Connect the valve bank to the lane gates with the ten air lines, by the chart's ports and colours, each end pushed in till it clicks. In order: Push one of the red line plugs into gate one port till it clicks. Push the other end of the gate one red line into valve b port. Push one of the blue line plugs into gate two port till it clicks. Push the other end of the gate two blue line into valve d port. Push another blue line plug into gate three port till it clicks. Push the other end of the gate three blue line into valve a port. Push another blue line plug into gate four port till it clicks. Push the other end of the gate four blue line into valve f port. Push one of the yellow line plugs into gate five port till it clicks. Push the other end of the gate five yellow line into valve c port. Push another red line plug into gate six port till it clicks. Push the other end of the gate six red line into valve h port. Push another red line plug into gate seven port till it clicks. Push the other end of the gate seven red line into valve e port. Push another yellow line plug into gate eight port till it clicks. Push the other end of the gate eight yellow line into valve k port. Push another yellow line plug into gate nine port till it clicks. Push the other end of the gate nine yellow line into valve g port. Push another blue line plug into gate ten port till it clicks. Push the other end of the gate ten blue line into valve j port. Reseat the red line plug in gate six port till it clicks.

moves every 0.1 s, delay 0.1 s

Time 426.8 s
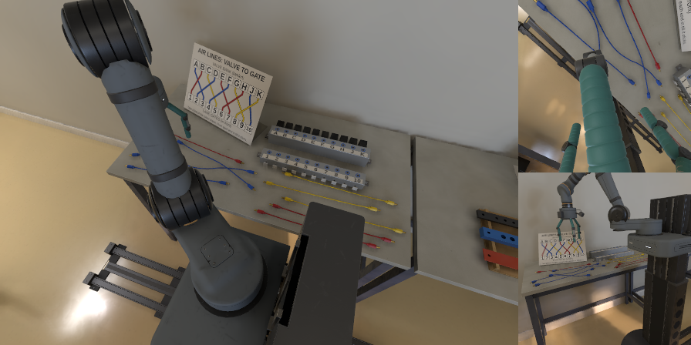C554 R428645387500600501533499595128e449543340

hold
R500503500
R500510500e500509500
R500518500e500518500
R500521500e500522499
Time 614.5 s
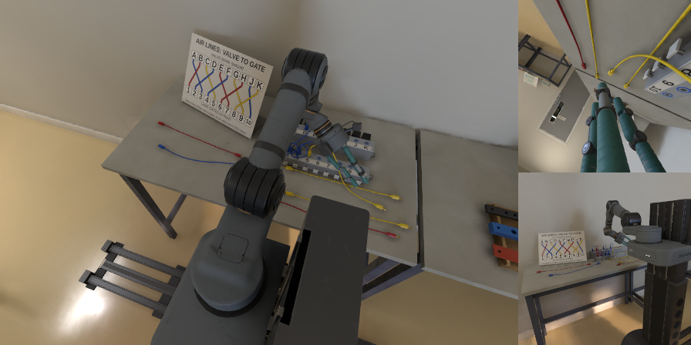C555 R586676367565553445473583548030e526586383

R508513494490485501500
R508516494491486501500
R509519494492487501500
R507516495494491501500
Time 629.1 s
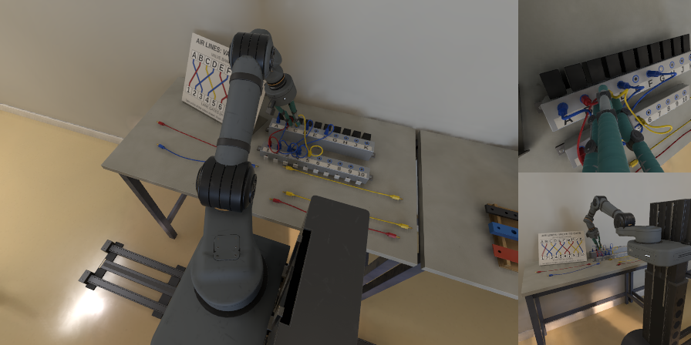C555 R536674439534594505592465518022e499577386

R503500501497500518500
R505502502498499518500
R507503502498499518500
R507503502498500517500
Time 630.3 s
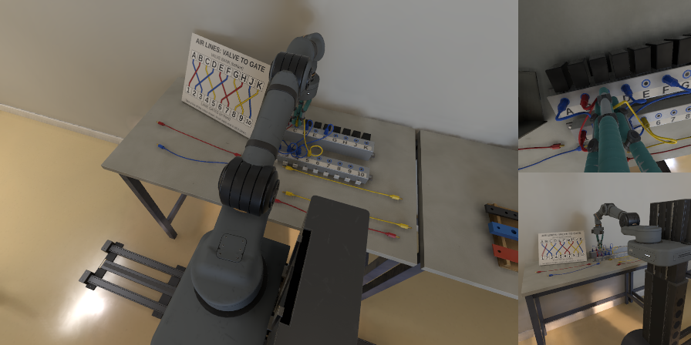C554 R540676440500600500598500520013e519589387

hold
hold
R500503500
R500507500
R500511500
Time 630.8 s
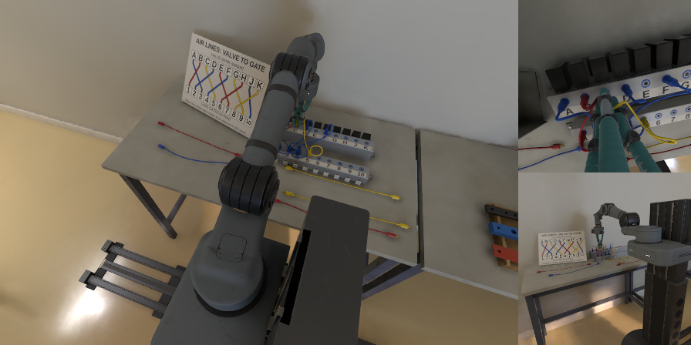C554 R540676440500600500598500520012e519589387

R500513500
R500514500
R500512500
hold
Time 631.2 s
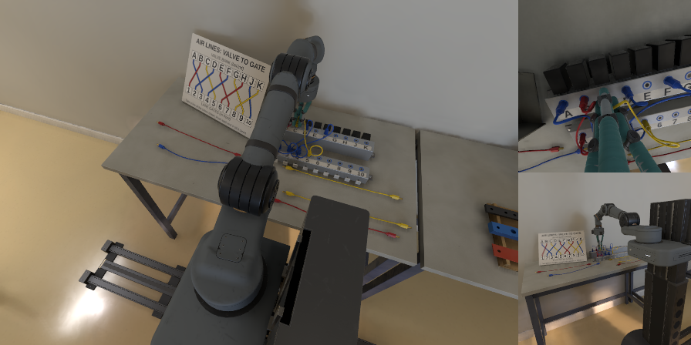C554 R540677441500600501598499520012e519590388

hold
R499507501
R499502501
R499500501
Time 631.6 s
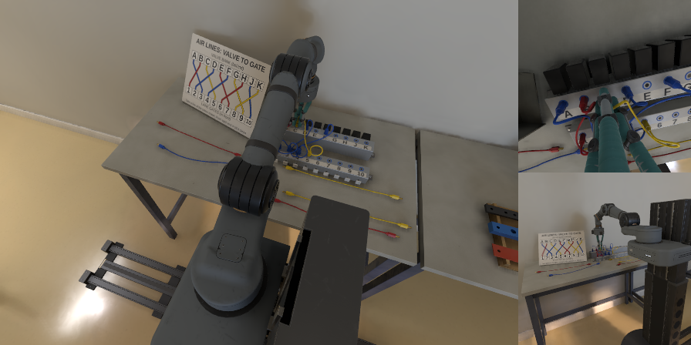C554 R540677440500600500598500520012e519590387

R499499500
hold
hold
hold
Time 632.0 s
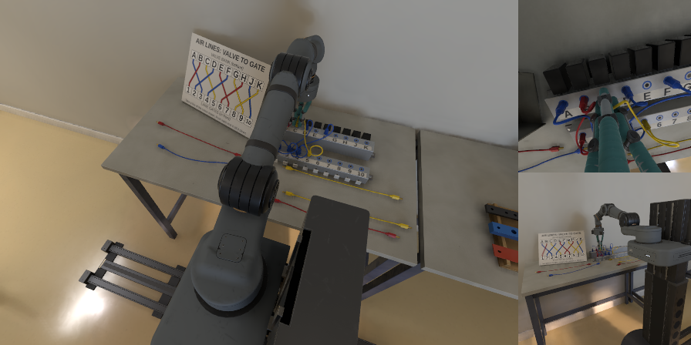C555 R540677440500600500598500520012e519589387

hold
R499499500500500500515
hold
hold
R501500500
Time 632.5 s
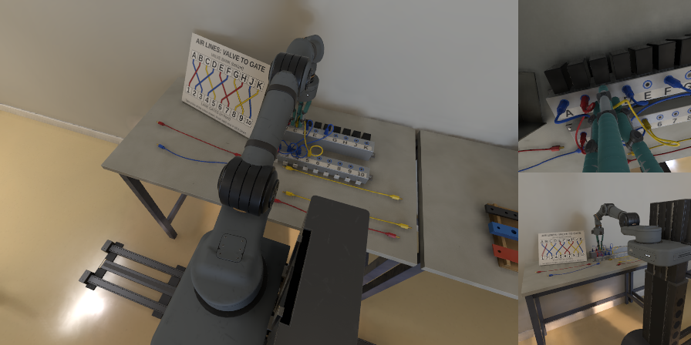C554 R540677440500600500598500520027e519589387

hold
hold
R499491499500500500503
R499473498
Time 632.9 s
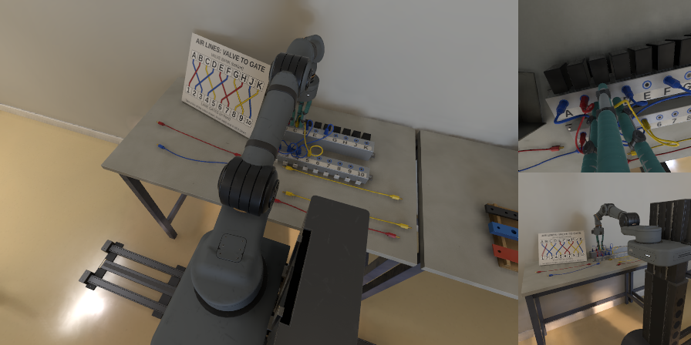C555 R540676440500600500598500520027e519588386

R499461493500500502500
R498459485500502505500
R499467477500504510500
R499479471500506515500
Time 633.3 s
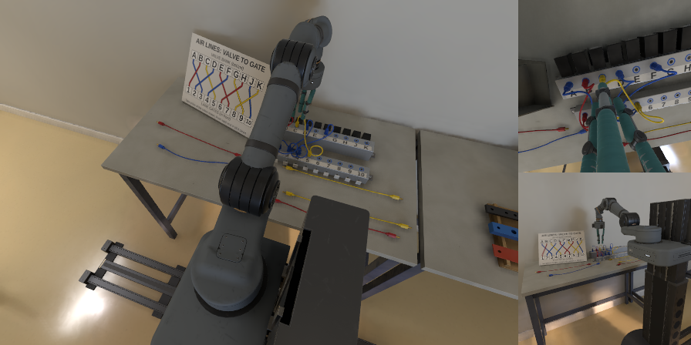C554 R539659434493600501598507517030e521576380

R500490464500507518500
R499496458501507519500
R499500452501507518500
R498503449500507518500
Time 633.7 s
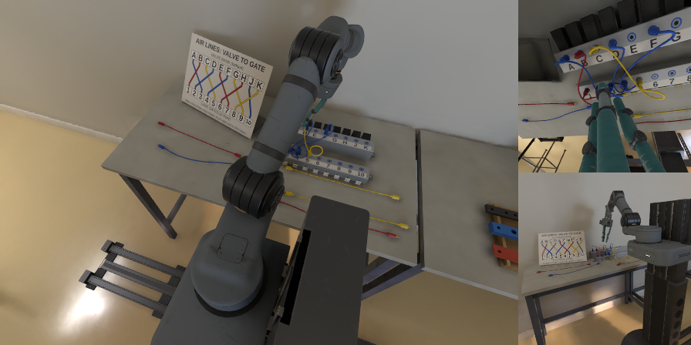C554 R538657416468595505595532507030e530566368

R498507447500506518500
R498511447500506518500
R498513448500507517500
R497515447500506517500
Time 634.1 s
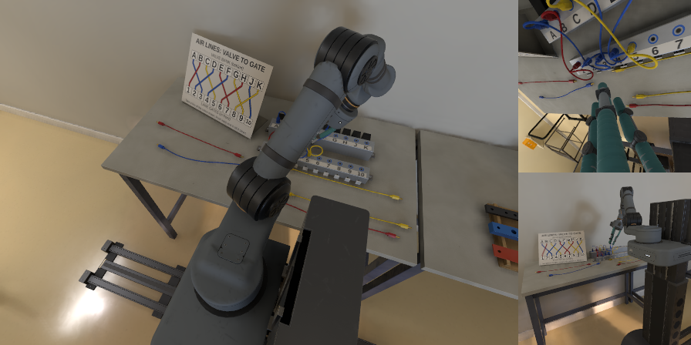C555 R537661393446583511584555499030e542563356

R496517448501506517500
R497520450501506517500e538524476
R496523452500506518500e538534476
R494524455500506518500e538539473
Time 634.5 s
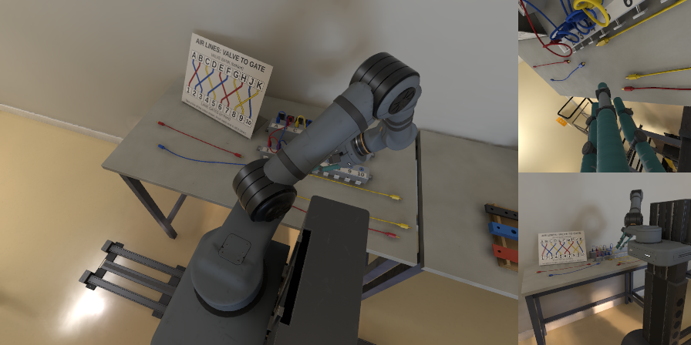C554 R535669371427566519566575493030e558572345

R495526459500507517500e537547471
R495527465500507517500e532552471
R494529475500506516500e524555476
R493530484500505513500e514554482
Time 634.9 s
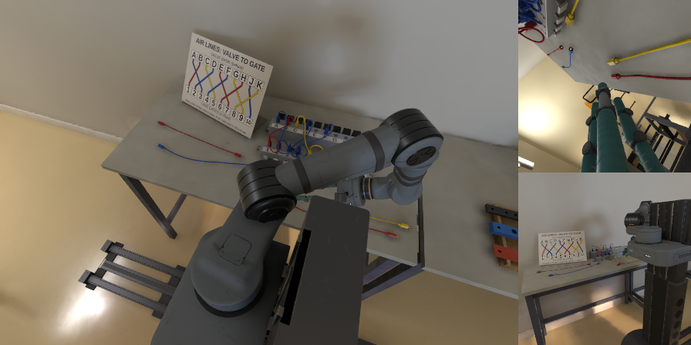C554 R533681356415544528543590488030e573594332

R493523492500503508500e506539490
R496511497500501503500
hold
hold
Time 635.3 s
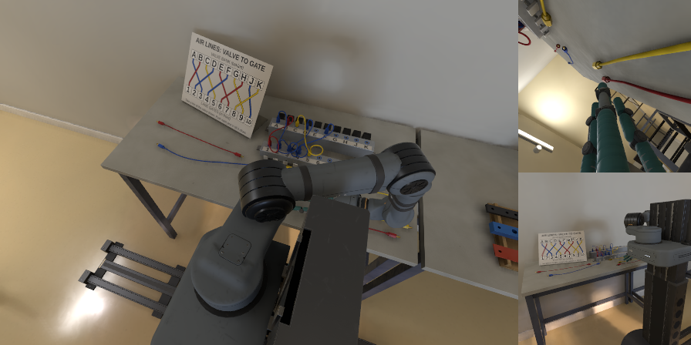C554 R531687354412537530535593488030e575605329

hold
hold
R484504507500499500500
R469508513500498499500
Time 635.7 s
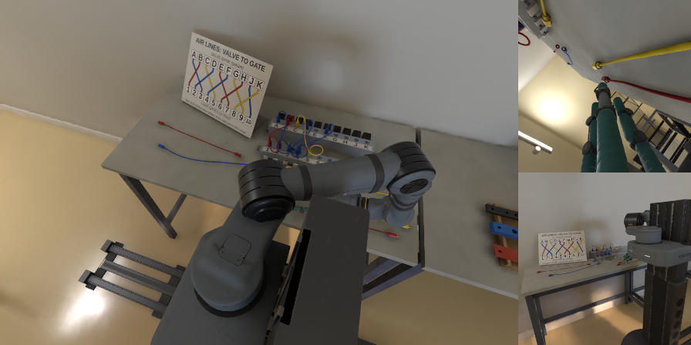C554 R528687355412537530535593488030e573605331

R468511513
R477512509499500500496
R489511504
R498508501500500500500
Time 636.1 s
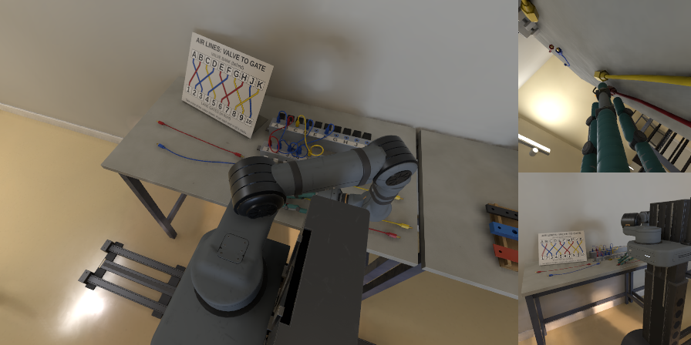C554 R518692359412538529536593488026e569608336

R501505500
hold
R501504500500500499495
hold
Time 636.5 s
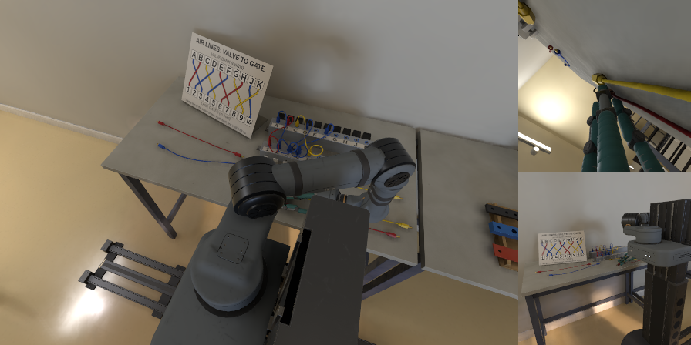C554 R518693360412537529535593488022e569609336

hold
hold
R500503499499499498479
hold
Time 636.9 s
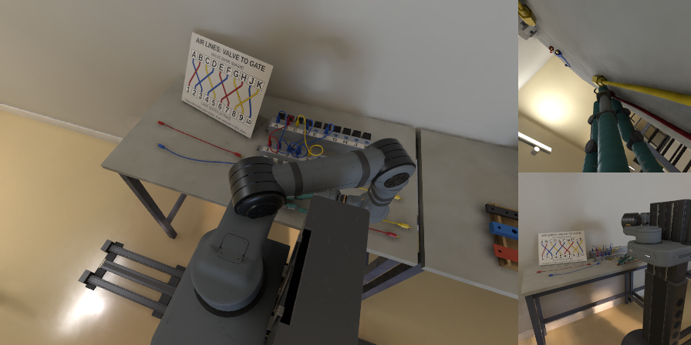C554 R518693360412537529536593488019e569609336

hold
hold
hold
hold
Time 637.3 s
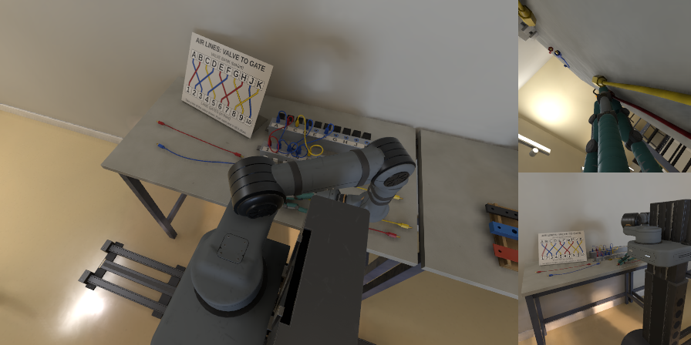C554 R518693360412538529536593488018e569609336

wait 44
R500499498
R500494498
R500485500500500500500
R500478500
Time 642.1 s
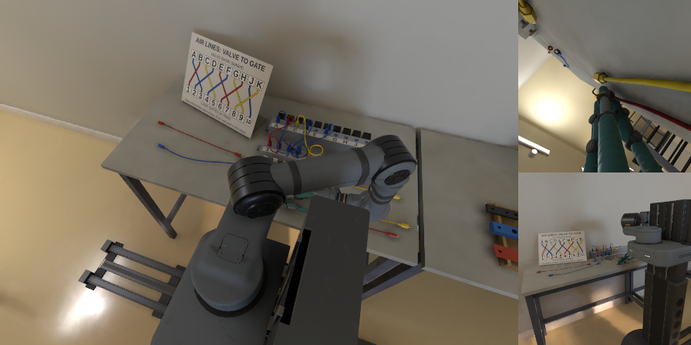C555 R518690359412539529537592488018e568605335

R500481500
R500490500
hold
hold
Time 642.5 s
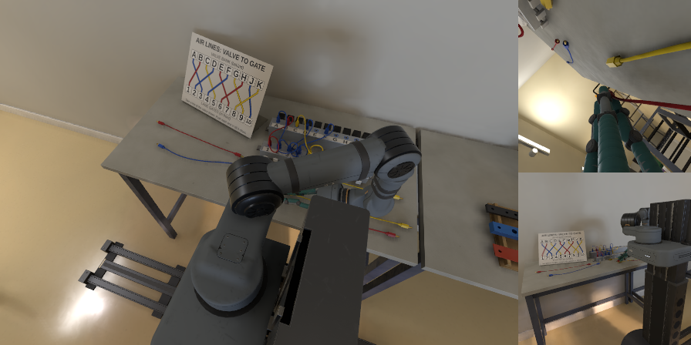C555 R518685359412539529537592488018e568600335

hold
hold
R494485504499498495500
R487472508499497489500
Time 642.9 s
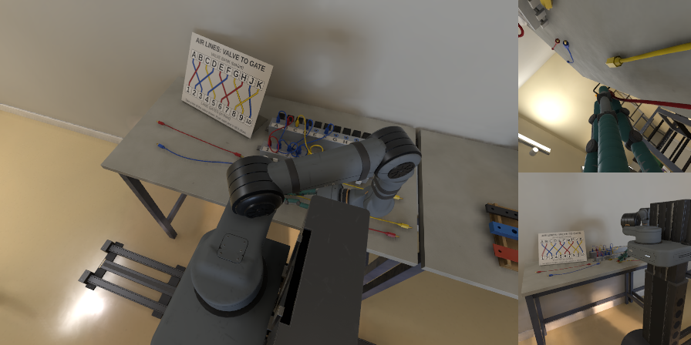C554 R517682360413541528539591488018e565596336

R479473512499496484500
R474479515499495484500
R475483517498494484500
R479486520498494484500
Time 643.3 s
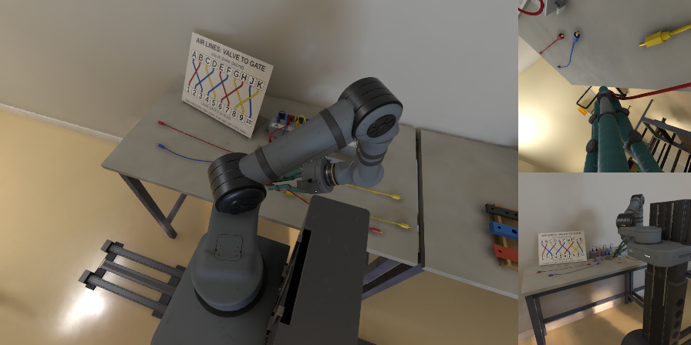C555 R508672366425563521562578490017e543572344

R490487523499495483500
R503488525499495483500
R514491523499495483500
R521494521499495483500
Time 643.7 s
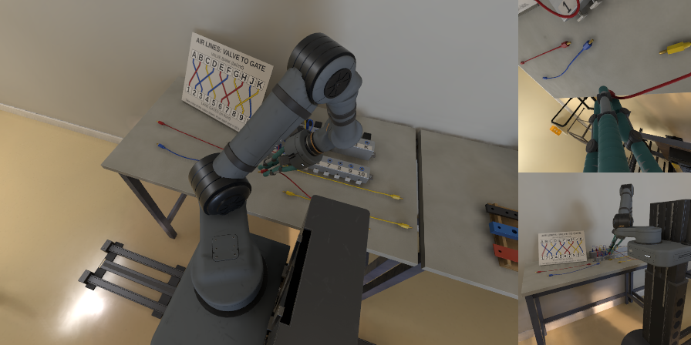C555 R508667377443581514581558494018e522559349

R524495518499496483500
R525497516499495482500
R526498515499495482500
R526498515499495482500
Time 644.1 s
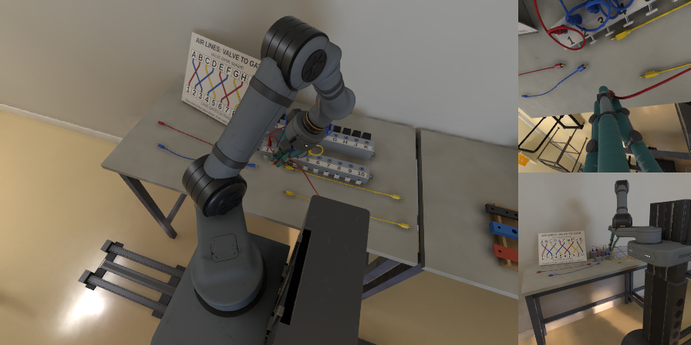C554 R519666384465593509594535499017e513555352

R527498514499495481500
R527499514498495481500
R528499514498496482500
R528500514499496482500
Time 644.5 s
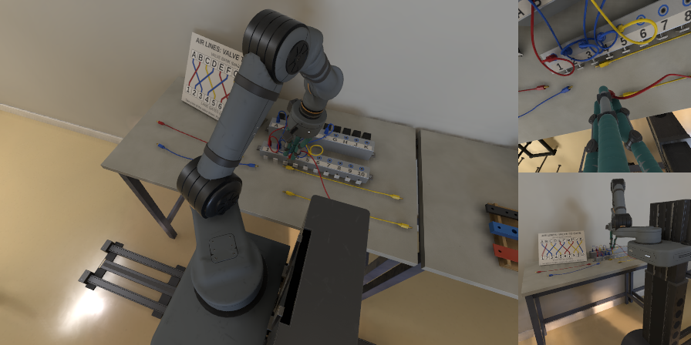C554 R531665391491599505599509506017e506554355

R528500513499495481500
R527501512498495481500
R527503513498495481500
R528506514499495482500
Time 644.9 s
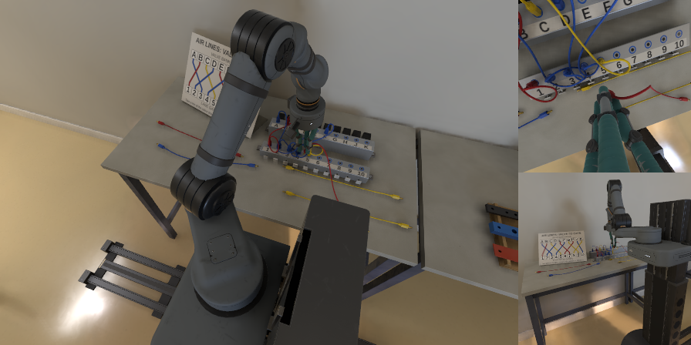C554 R543665397518598503597482513017e501556358

R530511514499496484500
R529516513499497486500
R520520508499498491500
R510521503
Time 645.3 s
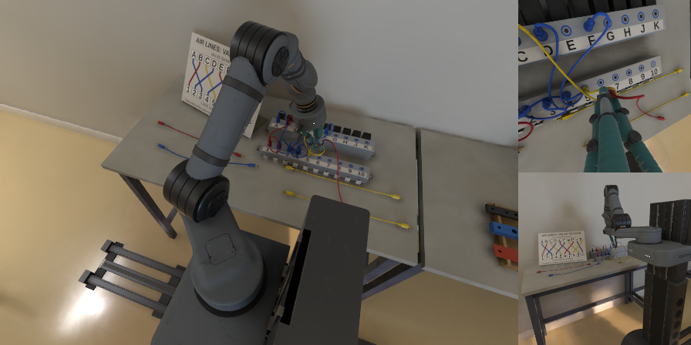C555 R554671402536593503592464518016e501564364

R504514500
hold
R500501499
R500501499500500500500
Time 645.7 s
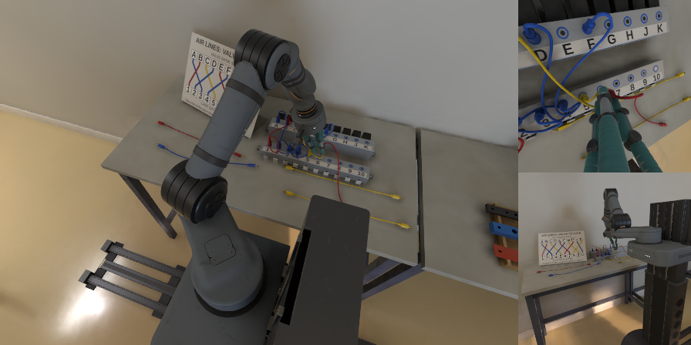C554 R555675403537593503591463518016e502567366

hold
hold
hold
R500505499
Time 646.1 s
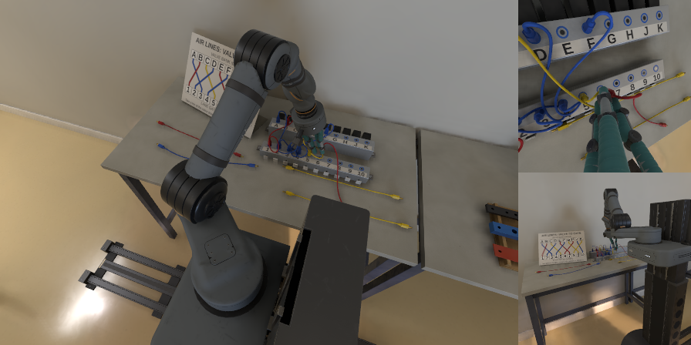C554 R555675403537593503591463518016e502567365

R501511499
R501511500
R500508500
R500506500
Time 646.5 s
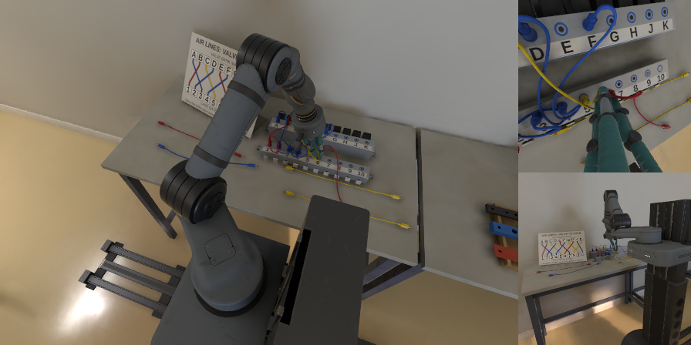C555 R555679402537593503591463518016e503570366

R500506500
R500507500
R500509500
R500510499
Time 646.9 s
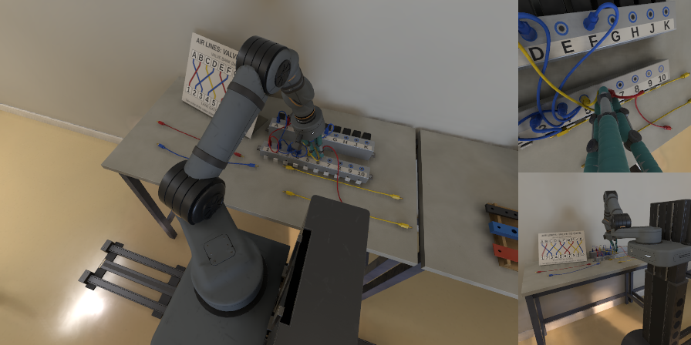C554 R556680403538592504591462518016e503571367

R500510499499500501500
hold
hold
R500502499
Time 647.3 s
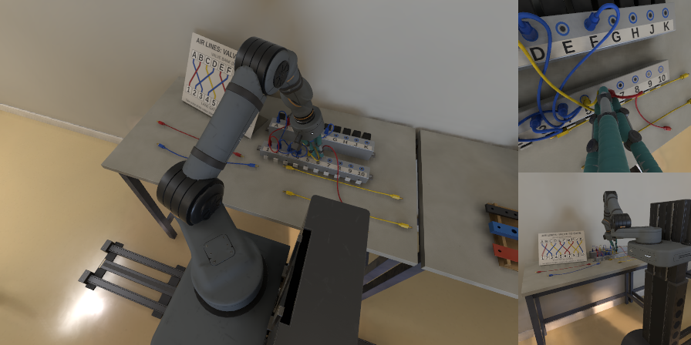C554 R556680403539592504590461519016e502571367

R500494499
R502486500
R500484499
R499490499
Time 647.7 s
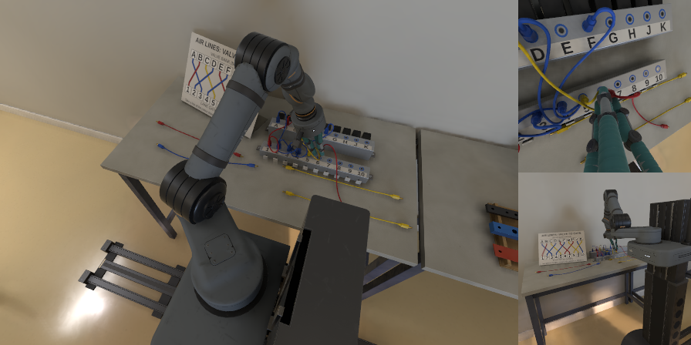C554 R555675402537593503591463519016e502567366

R500497500
hold
hold
hold
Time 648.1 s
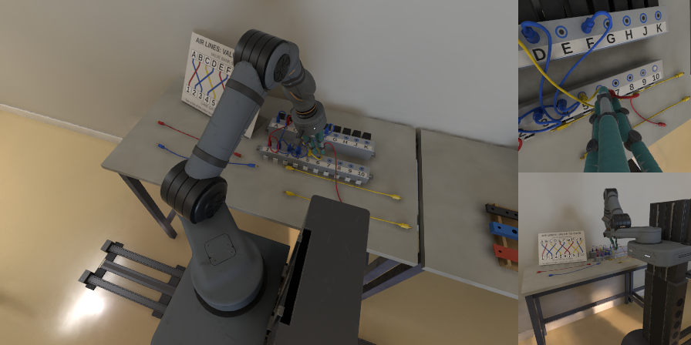C555 R555675402537593503591463519016e501567365

hold
hold
R499506501499500503500
R499511501498500505500
R500511500
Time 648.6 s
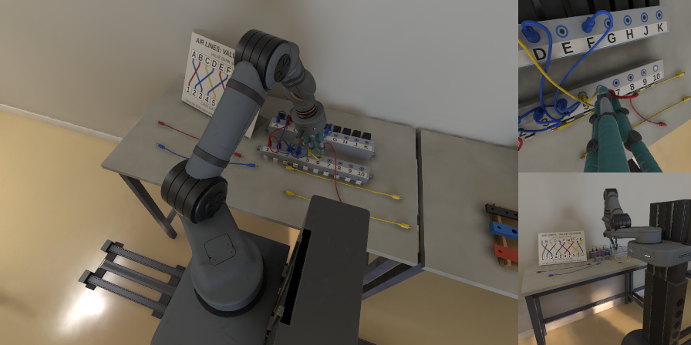C554 R555676403535594502592465519016e504568367

R500509500
R499506499500501500500
R499506500
R500507500
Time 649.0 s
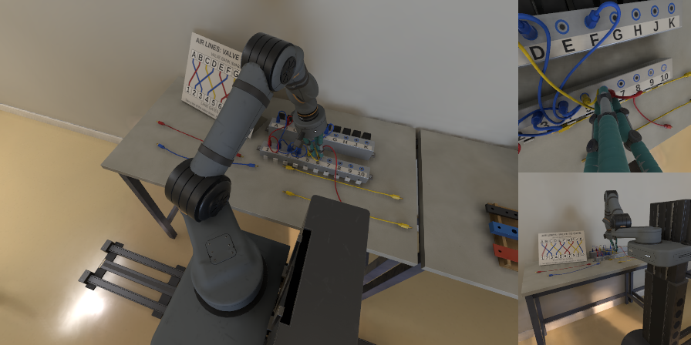C554 R555680403533594501593467519016e505570368

R500507499
R500506499
hold
hold
